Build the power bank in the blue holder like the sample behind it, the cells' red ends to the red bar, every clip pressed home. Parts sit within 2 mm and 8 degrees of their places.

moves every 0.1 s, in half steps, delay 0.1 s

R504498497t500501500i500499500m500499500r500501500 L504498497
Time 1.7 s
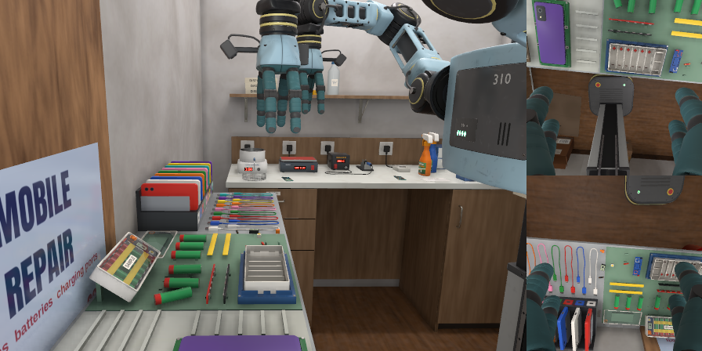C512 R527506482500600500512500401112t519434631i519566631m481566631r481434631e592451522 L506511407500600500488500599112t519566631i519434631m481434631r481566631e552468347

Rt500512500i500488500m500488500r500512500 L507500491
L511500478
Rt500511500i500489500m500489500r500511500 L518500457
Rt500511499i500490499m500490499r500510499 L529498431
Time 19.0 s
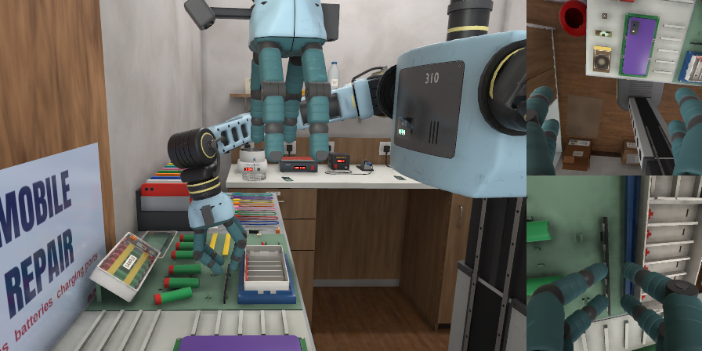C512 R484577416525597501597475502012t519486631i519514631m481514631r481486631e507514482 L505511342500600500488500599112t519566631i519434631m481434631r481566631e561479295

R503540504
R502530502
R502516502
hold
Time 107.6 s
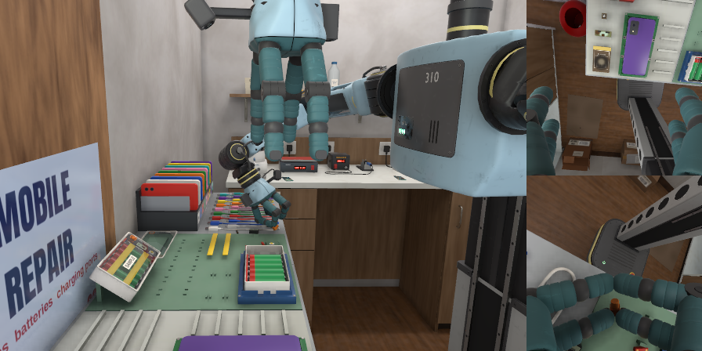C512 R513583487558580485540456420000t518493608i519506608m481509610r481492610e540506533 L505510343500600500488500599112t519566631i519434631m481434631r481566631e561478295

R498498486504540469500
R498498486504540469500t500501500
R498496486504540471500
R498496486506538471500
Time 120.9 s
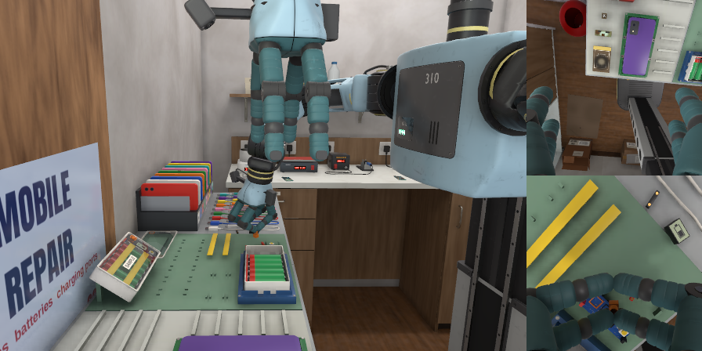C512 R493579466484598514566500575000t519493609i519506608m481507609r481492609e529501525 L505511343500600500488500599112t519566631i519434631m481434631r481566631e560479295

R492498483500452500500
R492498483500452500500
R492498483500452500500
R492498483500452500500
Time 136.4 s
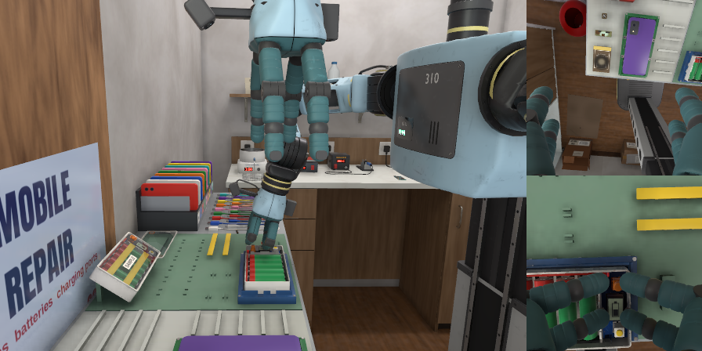C512 R497580440470596502499498600006t518489609i519512609m481512609r481488610e517502512 L505511343500600500488500599112t519566631i519434631m481434631r481566631e560479295

R502498500t500505500i500495500m500495500r500505500
R502506500t500504500i500495500m500495500r500505500
R502516500t500503498i500496497m500496497r500504497
R502522500t500504497i500494496m500495496r500505496
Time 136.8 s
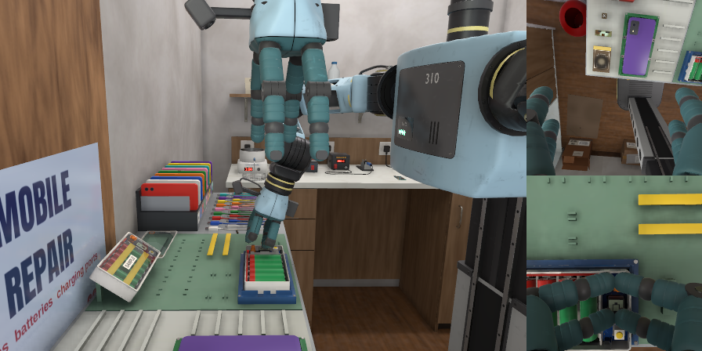C512 R497580440466594499498500600000t519494610i519507610m481507610r481494610e517503513 L505511343500600500488500599112t519566631i519434631m481434631r481566631e560479295

R502528502t500503498i500496497m500497498r500503498
R502532502
R503536504t500502499i500497498m500498501r500501501
R503534504t500501499m500499502
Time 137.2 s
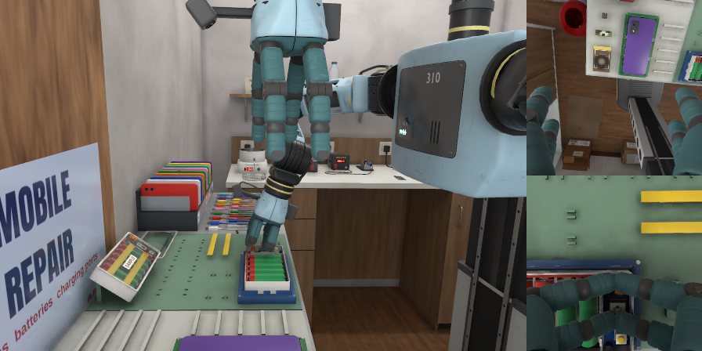C512 R496581440466594499497500600000t519495609i519506609m481506606r481495606e517503512 L505510342500600500488500599112t519566631i519434631m481434631r481566631e560478295

Ri500498498
Rr500500504
Rt500501498m500500505
Rr500499505
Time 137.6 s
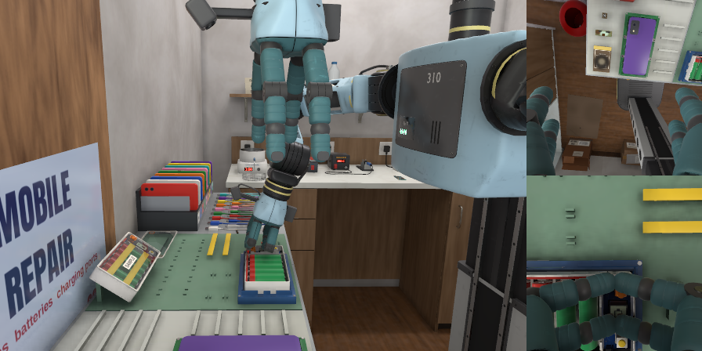C512 R496582440468595499497500600000t519494609i519507609m481506602r481495602e517504512 L505511342500600500488500599112t519566631i519434631m481434631r481566631e560479295

Ri500498498
R505520503t500501499m500501506r500499506
R505508503
R505494503r500498506
R505484503
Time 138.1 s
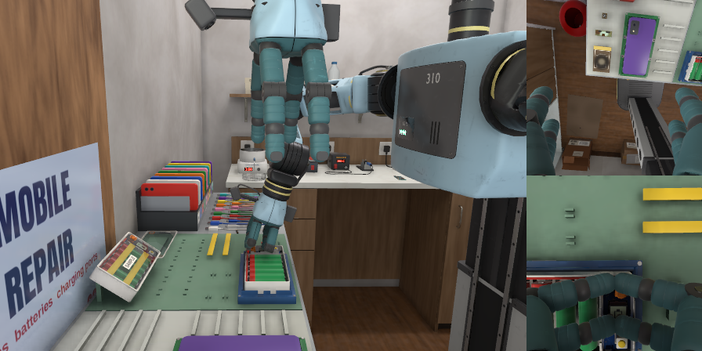C512 R496582440468595499497500600000t519494609i519507609m481506603r481495603e517504512 L505511342500600500488500599112t519566631i519434631m481434631r481566631e560479295

R503476506t500500499i500500499m500503505r500497505
R499472510t500494500i500505499m500507503r500493503
R492476529500498498500t500489500i500510500m500511502r500488502e517476524
R481486555501492494500t500489501i500511501m500511502r500488502
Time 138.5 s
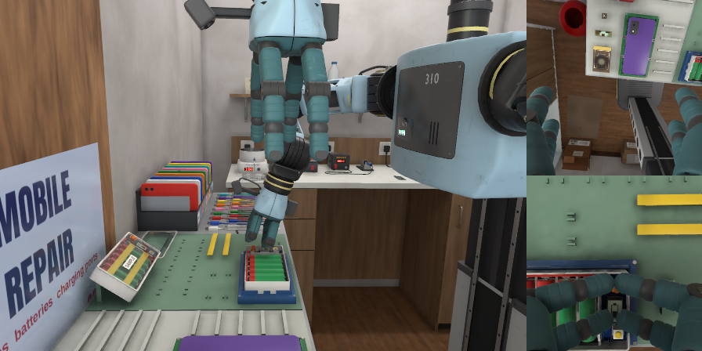C512 R496579441467594499498500600002t519491608i519509608m481511608r481490608e518503513 L505510343500600500488500599112t519566631i519434631m481434631r481566631e560479295

R469496585502488488500i500508501m500507501r500492501
R463502608502486486500m500503500r500497500
R458504621502486484500i500501500
R457504625502486484500t500501500m500499500r500501500
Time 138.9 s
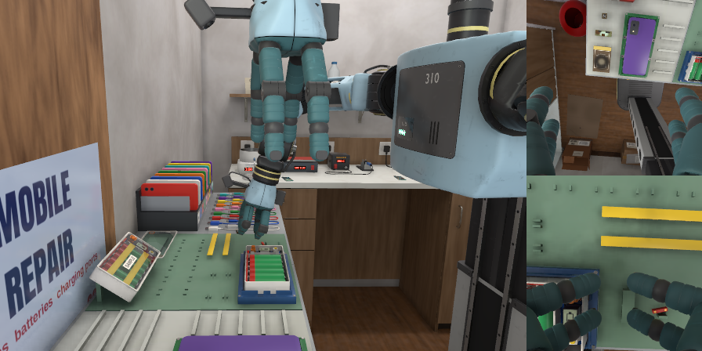C512 R491578454473596498491500600020t519482609i519518609m481519609r481481609e526499523 L505510342500600500488500599112t519566631i519434631m481434631r481566631e561479295

R457504623504484483500t500501500
R457504623504484483500r500501500
R458506617504484483500i500499500m500499500r500501500
R463512608504486485500
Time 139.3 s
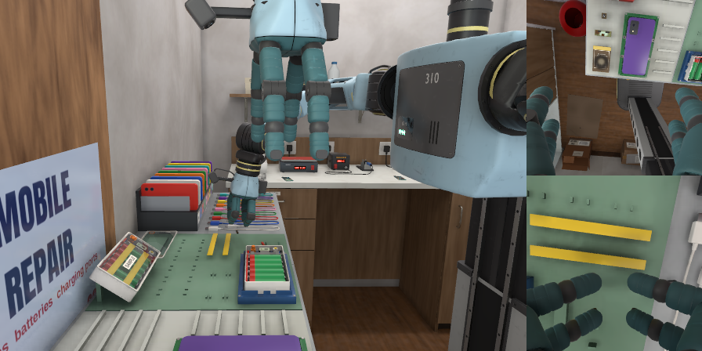C512 R483579477484599497481500598019t519483609i519518609m481518609r481482609e540498533 L505510343500600500488500599112t519566631i519434631m481434631r481566631e560479295

R471520585502490488500m500499500r500501500
R483528553r500501500
R493526525502496498500
R499516506502498500500
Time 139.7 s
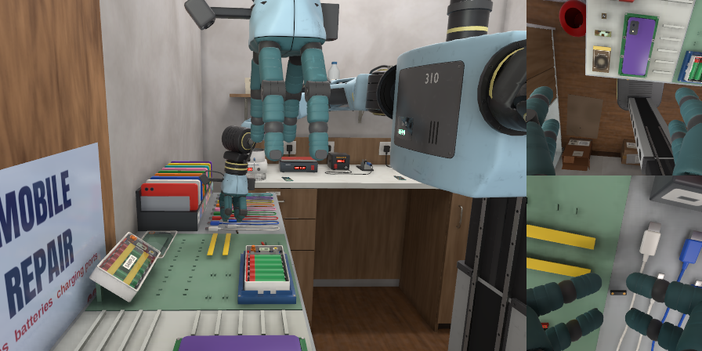C512 R480582488490599497477501597018t519483609i519517609m481517609r481483609e542499534 L505510343500600500488500599112t519566631i519434631m481434631r481566631e560479295

R502506500
hold
hold
R500512500500502500500t500501499i500498499m500498499r500502499
R498524500500504500500t500503498i500495497m500496497r500504497e485498492
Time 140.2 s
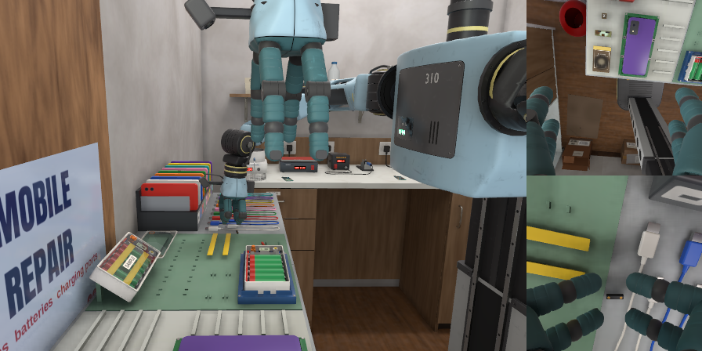C512 R480584489490599498476500597018t519483609i519517609m481517609r481483609e541499534 L505510343500600500488500599112t519566631i519434631m481434631r481566631e560479295

R498532500t500501499i500498499m500499499r500501499
R498532500t500502499i500497498m500497498r500503498
R502522500t500499501i500501501m500501501r500499501
R502510500500500502500t500501500i500499500m500499500r500501500
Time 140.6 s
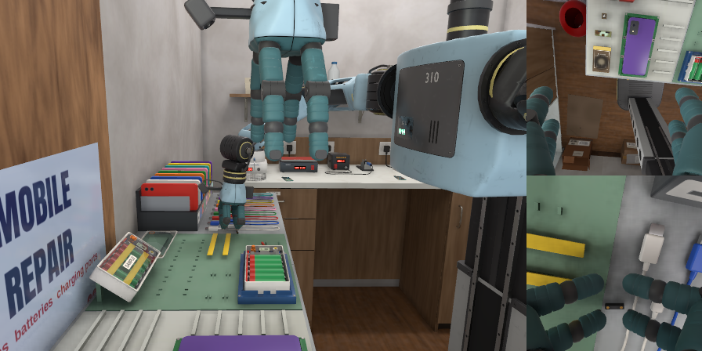C512 R479589489491600498478500598013t519485608i519514607m481514607r481486607e538500532 L505511343500600500488500599112t519566631i519434631m481434631r481566631e560478295

Rt500502499i500496499m500497499r500503499
Rt500504498i500494497m500495497r500505497
Rt500500502i500502502m500501502r500499502
R502500500t500503502i500497502m500497502r500503502
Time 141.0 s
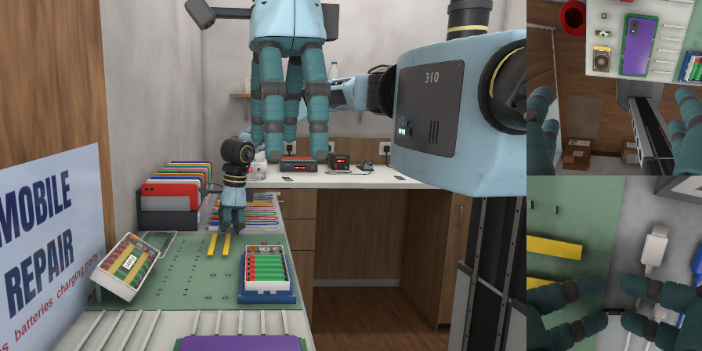C512 R479590489490599498478500598007t519487607i519510606m481512606r481488606e538500532 L505510343500600500488500599112t519566631i519434631m481434631r481566631e561478295

Rt500503502r500502503
Rt500505500i500496501m500496501r500504501
Rt500505500i500495501m500496501r500504501
Rt500505500i500495501m500496501r500504501
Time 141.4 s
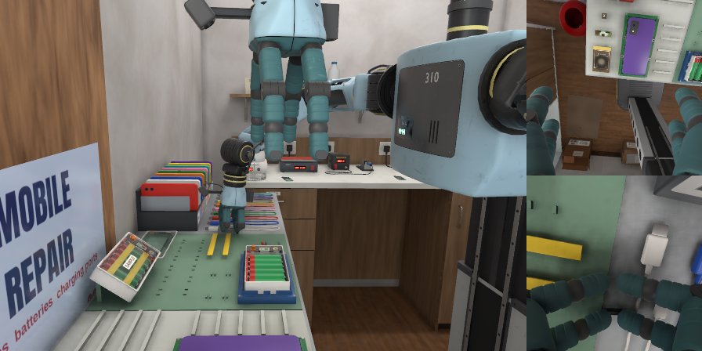C512 R479590489490599498478500598003t519490609i519509609m481510608r481490608e538500532 L505510343500600500488500599112t519566631i519434631m481434631r481566631e560478295

Rt500505500i500496500m500496500r500504500
Rt500501499i500498498m500498499r500502499
Rt500502498i500496497m500497498r500503498
Rt500502498
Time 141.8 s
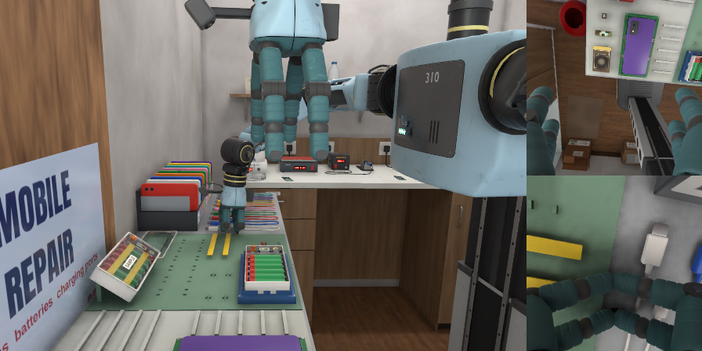C512 R479590489490599498478500598000t519493610i519506610m481507609r481493609e538500532 L505510343500600500488500599112t519566631i519434631m481434631r481566631e560478295

Rm500497499r500503499
hold
hold
R502492500i500497498
R502486500t500501499m500498499r500502499
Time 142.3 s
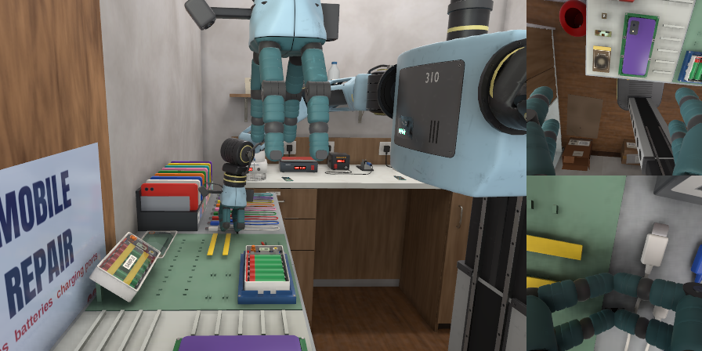C512 R479590489490599498478500598000t519494609i519506609m481506609r481494609e538500532 L505510343500600500488500599112t519566631i519434631m481434631r481566631e560478295

R502480500t500499500i500501499m500501499r500499499
R502476500t500494500i500506500m500506500r500494500
R502474500t500491500i500510500m500509500r500491500
R502474500
